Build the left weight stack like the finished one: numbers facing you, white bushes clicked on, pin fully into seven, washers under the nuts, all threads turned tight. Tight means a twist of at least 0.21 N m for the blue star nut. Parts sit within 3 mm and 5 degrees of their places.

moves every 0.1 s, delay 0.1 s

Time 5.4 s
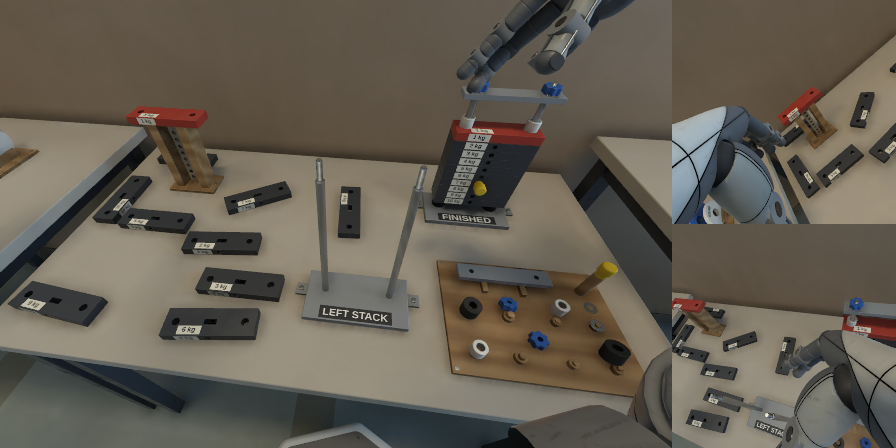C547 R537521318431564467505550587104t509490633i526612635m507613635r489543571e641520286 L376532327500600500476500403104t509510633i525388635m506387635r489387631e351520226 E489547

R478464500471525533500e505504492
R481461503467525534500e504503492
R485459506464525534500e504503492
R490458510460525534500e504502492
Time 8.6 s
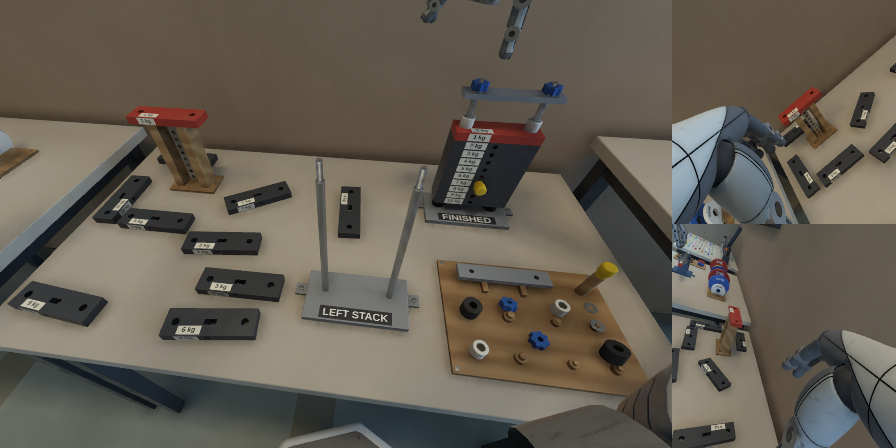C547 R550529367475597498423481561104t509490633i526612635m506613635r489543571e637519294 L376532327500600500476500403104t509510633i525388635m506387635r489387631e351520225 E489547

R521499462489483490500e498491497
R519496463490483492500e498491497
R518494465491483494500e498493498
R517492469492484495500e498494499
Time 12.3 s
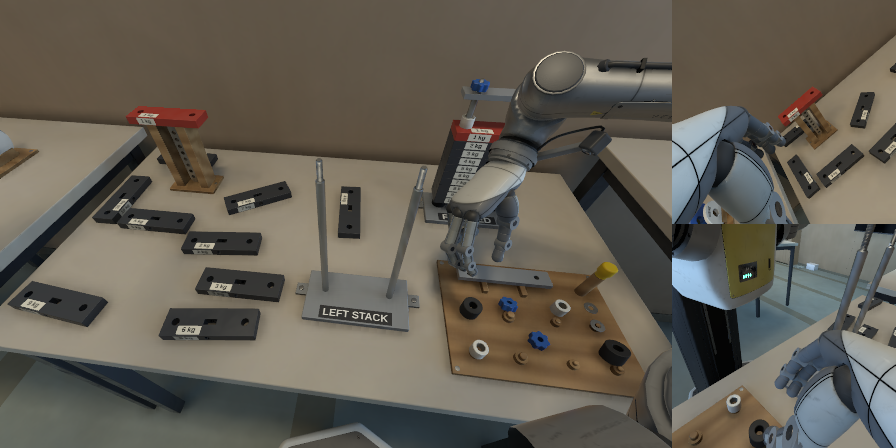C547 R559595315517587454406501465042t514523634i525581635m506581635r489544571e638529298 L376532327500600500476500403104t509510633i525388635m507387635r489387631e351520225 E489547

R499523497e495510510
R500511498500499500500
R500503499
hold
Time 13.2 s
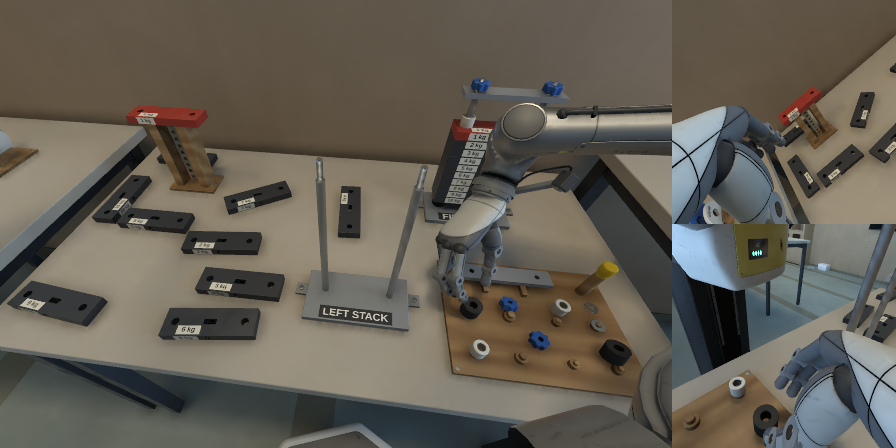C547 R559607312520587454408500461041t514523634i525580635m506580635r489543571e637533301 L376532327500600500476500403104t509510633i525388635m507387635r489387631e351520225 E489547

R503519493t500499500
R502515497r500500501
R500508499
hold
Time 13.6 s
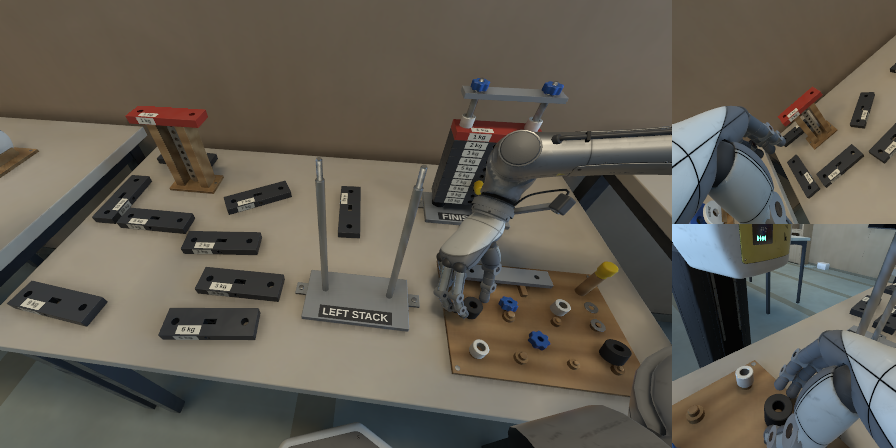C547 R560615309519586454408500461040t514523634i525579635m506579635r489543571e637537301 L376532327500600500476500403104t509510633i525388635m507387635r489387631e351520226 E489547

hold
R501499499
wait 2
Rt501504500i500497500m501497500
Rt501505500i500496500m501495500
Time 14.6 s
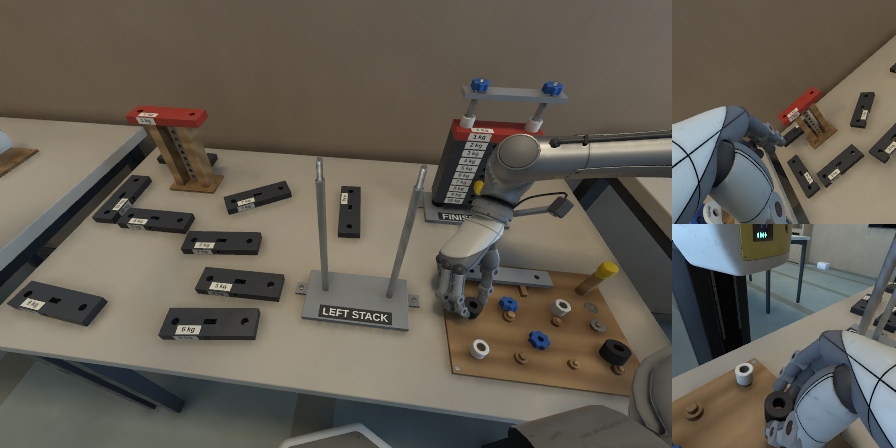C547 R560616309519587454408500461028t515529634i525573635m507573635r489543572e637536301 L376532327500600500476500403104t509510633i525388635m507387635r489387631e351520226 E489547

Rt500504499i500499500m500499499r500500499
Rt501512497i500497499m500497498r500500497
Rt502518495i499494498m499494497
Rt501517495i499493498m499492497r500500497
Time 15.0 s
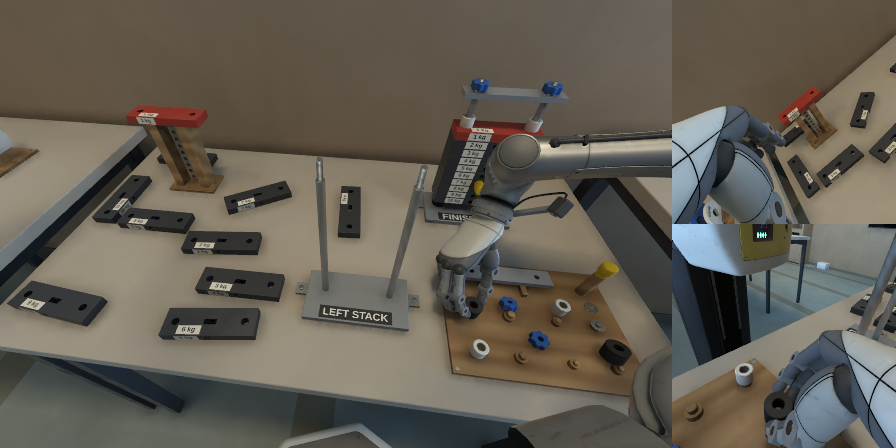C547 R560616309519587454408500461027t515529634i526572636m507572635r489543570e637536301 L376532327500600500476500403104t509510633i525388635m507387635r489387631e351520226 E489547

R500496499t501516495i499491497m499491497r500500497
R500489499t501516496i499491498r500500497
R498480501t501516496r500500497
R494473505t501516495r500501497
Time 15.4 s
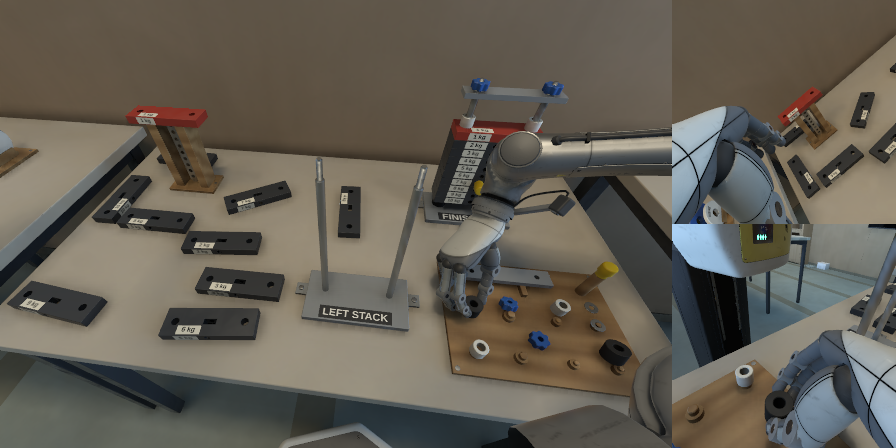C547 R560613309520587454408500461025t515531634i526572635m506571635r489544566e638535300 L376532327500600500476500403104t509510633i525388635m507387635r489387631e351520226 E489547

R488465509t501517496r500501497
R483459512t501517496r500501497e491487510
R481454514500500500500t501516496e489485512
R480452515t501517495r500501498e488486513
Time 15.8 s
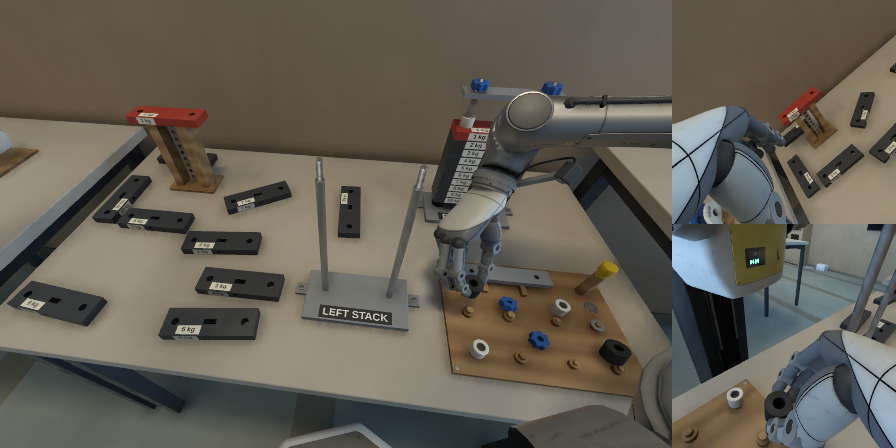C547 R556600313519587454408500461025t515531634i526572635m506571635r489545562e636531302 L376532327500600500476500403104t509510633i525388635m507387635r489387631e350520226 E489547

R480451514t501517495e486488515
R480451514t501517495m500492498r500502499e485489516
R480452515t501517495e484488516
R480452516t501516495e482488517
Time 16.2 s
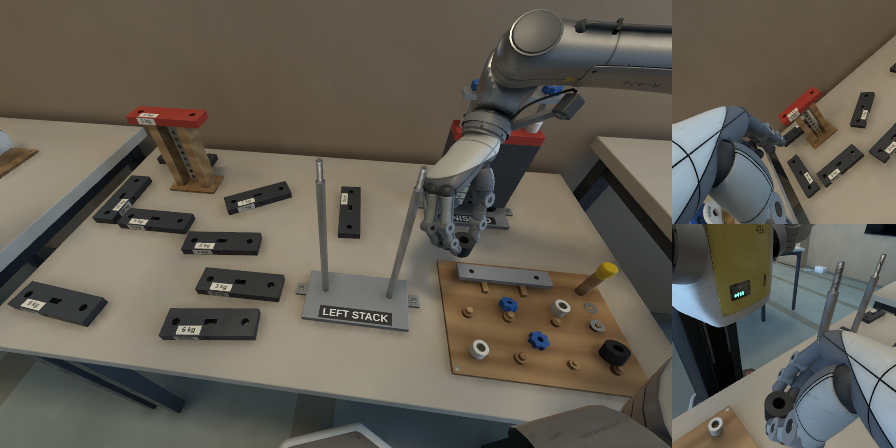C547 R547581319520587455408501461025t515531634i526572635m506571635r489546560e631526307 L376532327500600500476500403104t509510633i525388635m507387635r489387631e351520225 E489547

R480452515t501516495m500492497e479487518
R479451515t501516496
R477453513t500516496
R473455510t500516496
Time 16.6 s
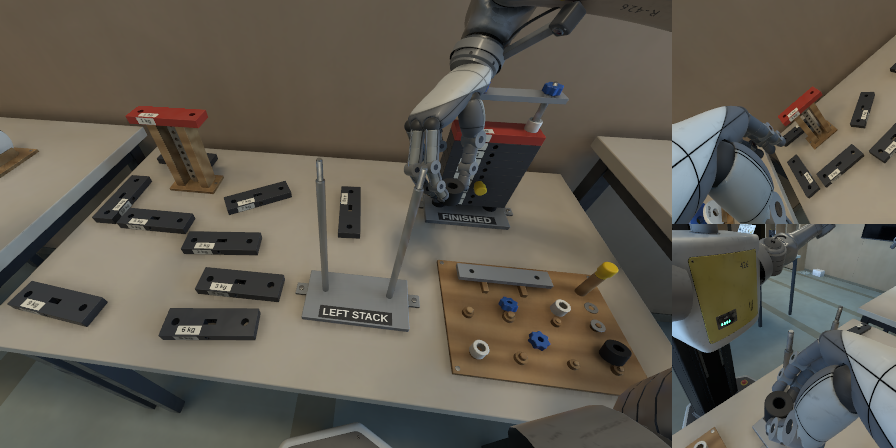C547 R539560326520587454408500461025t515531634i526572635m507571635r489547560e623520313 L376532327500600500476500403104t509510633i525388635m507387635r489387631e351520225 E489547

R466461505500500500500t500517495
R458468500t500517495e466485521
R453478494t500517495e464486520
R451487488t500517495e465490519
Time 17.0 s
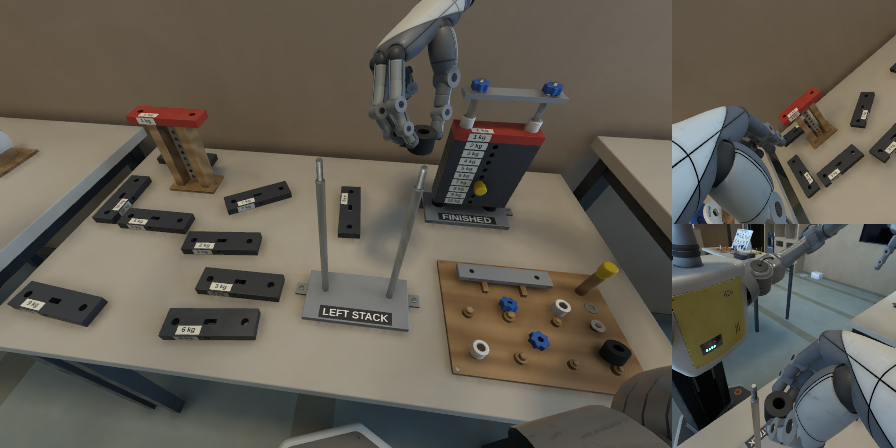C547 R525544329520587455408501461025t515531634i526572635m507571635r489547560e611514322 L376532327500600500476500403104t509510633i525388635m507387635r489387631e351520225 E489547

R451494485t500517495e466495518
R455498484t500517495e467504520
R463500486t500516495e472512519
R473501489t500516495e480514515
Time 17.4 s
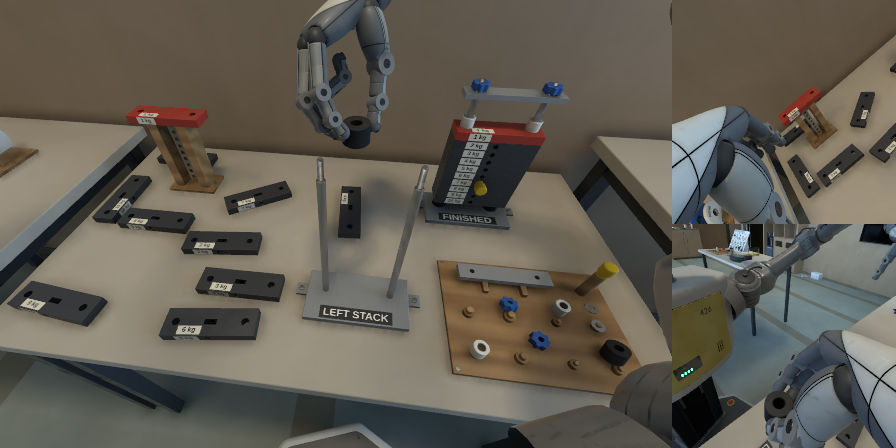C547 R505540323520587455408501461025t515531634i526572635m507571635r489547560e597511329 L376532327500600500476500403104t509510633i525388635m507387635r489387631e351520225 E489547

R485501493t500516495e487511510
Rt500516495e494507505
R500500498t500516495
Rt500516495
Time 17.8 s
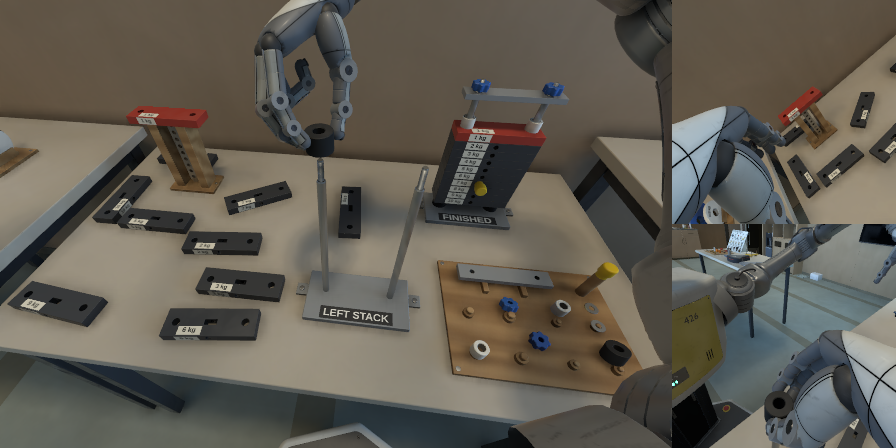C547 R497541321520587455408501461025t515531634i526572635m507571635r489547560e591515333 L376532327500600500476500403104t509510633i525388635m507387635r489387631e351520225 E489547

Rt500516496
R501503500500500501500t500516496
R501510499500500502500t500516496
R502517499t500517495
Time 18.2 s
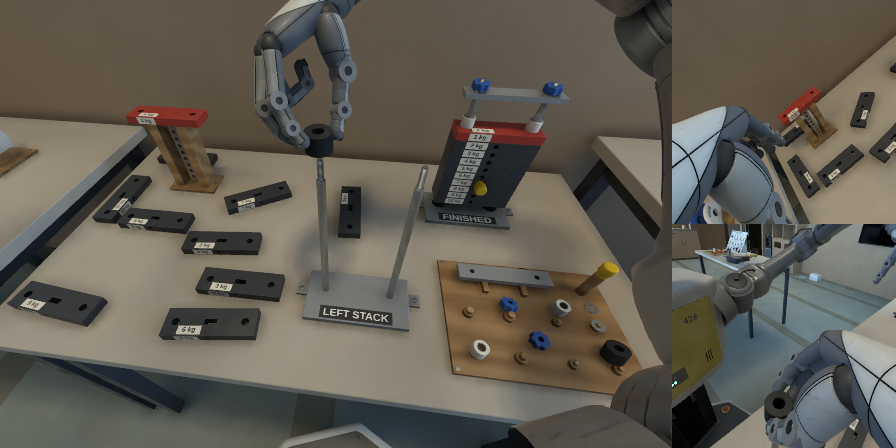C547 R496541321519587454408500461025t515530634i526572635m507571635r489547560e591515334 L376532327500600500476500403104t509510633i525388635m507387635r489387631e351520225 E489547

R502520499t500517495
R502521499t500516495
R501521499t500516495
R501526499t500516495e501511503
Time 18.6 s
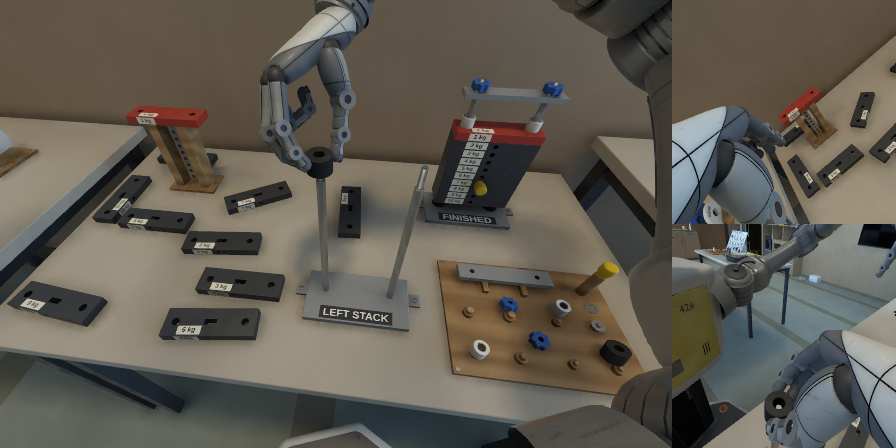C547 R496549320518587454408499461025t515531634i526572635m507571635r489547560e592520334 L376532327500600500476500403104t509510633i525388635m507387635r489387631e351520225 E489547

R501534499t500516496e503514503
R501542499t500517495e503519504
R501548499t500517495e502525505
R501551499501500501500t500517495m500493497e503526504
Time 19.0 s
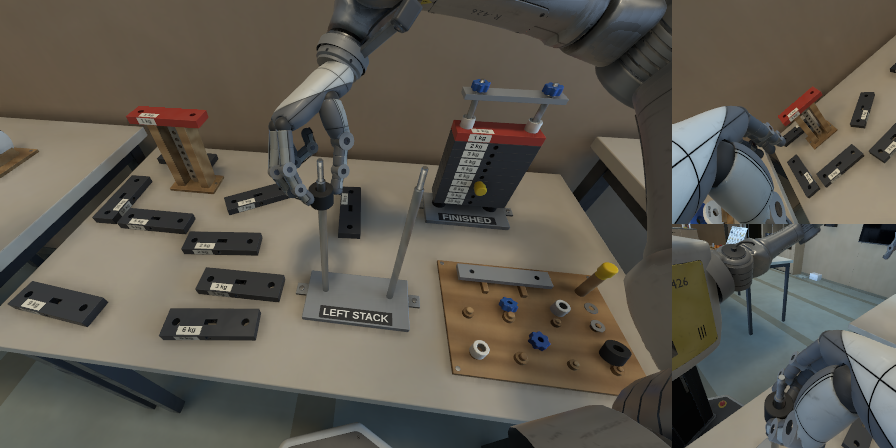C547 R496563321518587454408499461025t515530634i526571635m507571635r489547560e594526336 L376532327500600500476500403104t509510633i525388635m507387635r489387631e351520225 E489547

R501552499t500517495e501526504
R501552499t500517495
R501551499t500517496
R501551499t500517496
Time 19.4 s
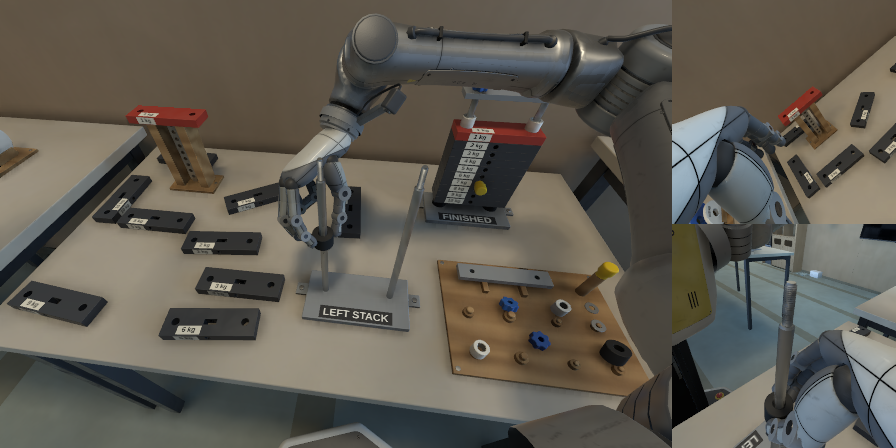C547 R496585320518587454408499461025t515530634i526571635m507571635r489547560e594537337 L376532327500600500476500403104t509510633i525388635m507387635r489387631e351520225 E489547

R501551499t500517496e497527503
R501548499t500517495e497524502
R501541499t500517495e497523501
R501532499t500517495e497519501 Le499503505
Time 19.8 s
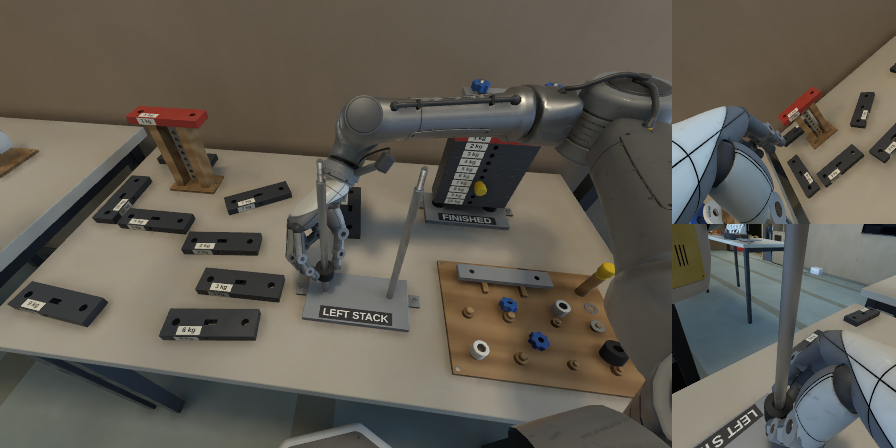C547 R496607320518587454408499461025t515530634i526571635m507571635r489547560e593549338 L376532327500600500476500403104t509510633i525388635m507387635r489387631e351520225 E489547

R501522499t500517495
R501513499t500517495
Rt500517495
Rt499517495
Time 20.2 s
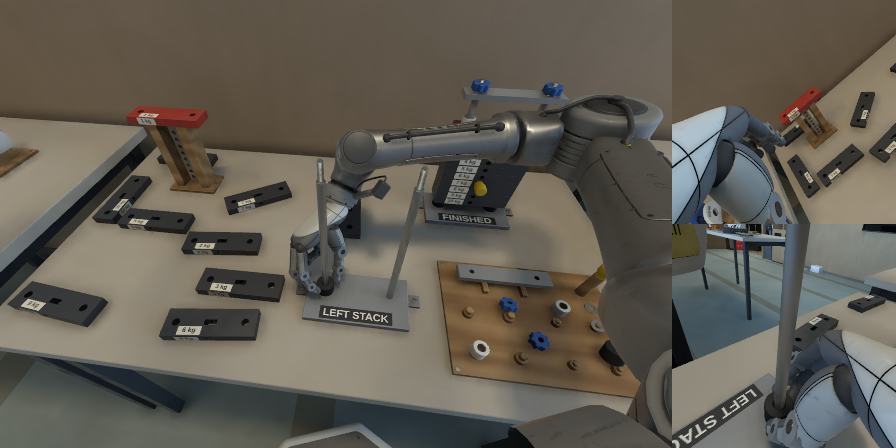C547 R496617320518587455408499461025t515530634i526571635m507571635r489547560e593555338 L376532326500600500476500403104t509510633i525388635m506387635r489387631e351520225 E489547

Rt499517496
Rt499517496
Rt500508498i499496499m500496499
Rt500500499i500499500m500499500
Ri500501500m500501500
Rt500499500
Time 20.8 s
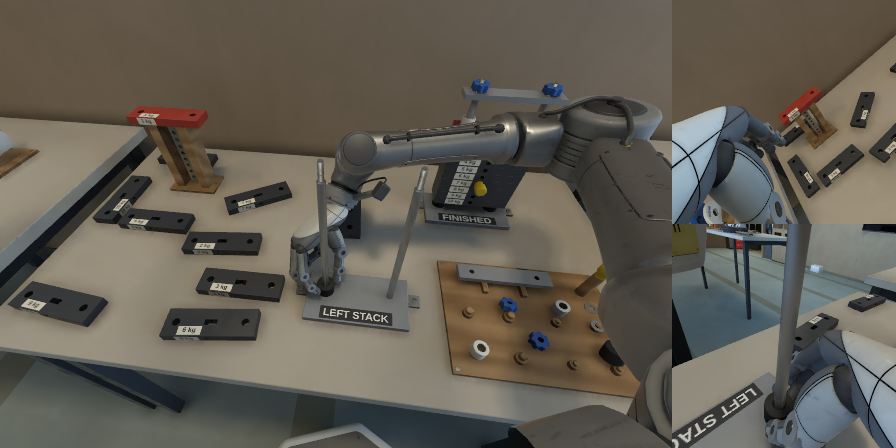C547 R496617320518587455408499461028t515528634i526572636m507572635r489547560e593555338 L376532327500600500476500403104t509510633i525388635m507387635r489387631e351520225 E489547

Ri500501500m500501500
Ri500501500m500501500
Rt499496500i500505500m500505500
Rt499492500i500508500m500508500r500498505
Ri500507500m500507500
Rm500504500r500499506
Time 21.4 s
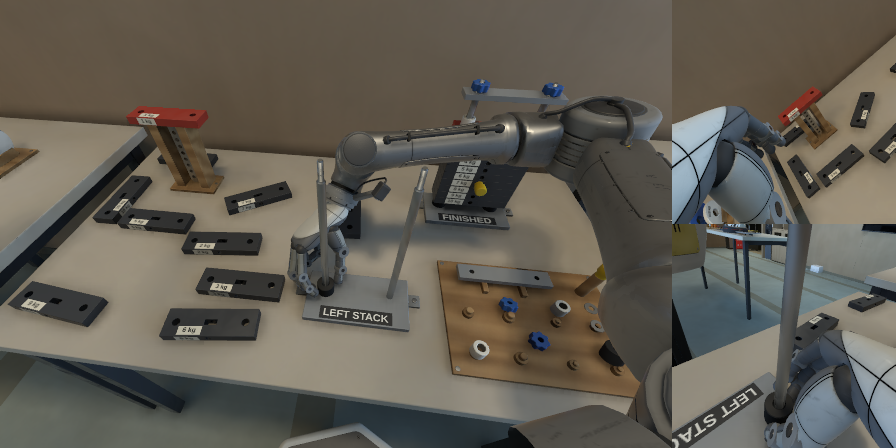C547 R496617320518587455408499461038t514524634i526578636m507577635r489546561e593555338 L376532327500600500476500403104t509510633i525388635m507387635r489387631e351520225 E489547

Rm500502500r500499506
hold
Rr500499503
R501499500r500499502
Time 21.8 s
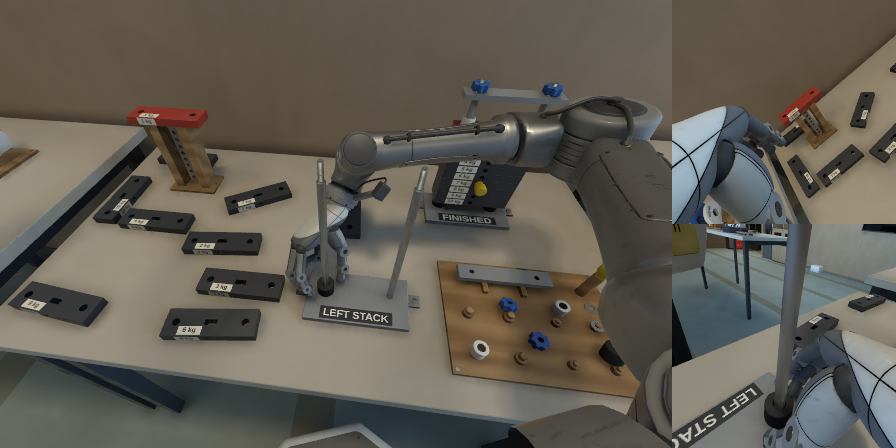C547 R496617320518587455408499461046t514520634i526582636m507582635r489544570e593555338 L376532327500600500476500403104t509510633i525388635m506387635r489387631e351520225 E489547

hold
hold
R501495499
R501488499
R501480499500501500500
